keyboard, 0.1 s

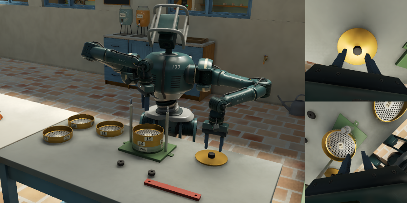R -22 533 1487, 1 100 0, -36 1 93, 32. L 297 664 1326, 0 100 0, -92 0 40, 55. Base. Camera 727, 1 32 95, 100 -3 0

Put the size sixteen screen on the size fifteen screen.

R> a8 r21 w3 q4
